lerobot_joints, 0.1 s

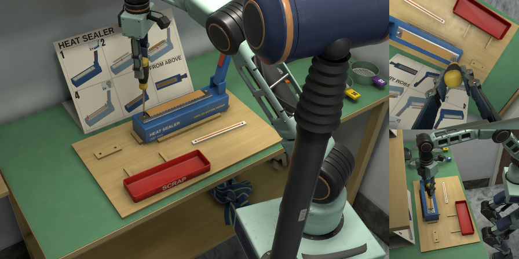R joints -37 39 -20 60 12 84 144, 562 269 1022, 0 -1 -100, -83 56 0, 31. Torso joints 274. Camera -561 508 1806, 70 -25 -66, -32 -95 2
{"j1.pos": -37.3, "j2.pos": 38.6, "j3.pos": -19.8, "j4.pos": 59.9, "j5.pos": 12.1, "j6.pos": 83.6, "j7.pos": 144.4, "grip.pos": 22, "t1.pos": 273.7}

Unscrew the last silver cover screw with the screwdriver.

{"j1.pos": -37.4, "j2.pos": 38.9, "j3.pos": -19.8, "j4.pos": 60.7, "j5.pos": 12.1, "j6.pos": 82.6, "j7.pos": 144.6, "grip.pos": 0, "t1.pos": 273.7}
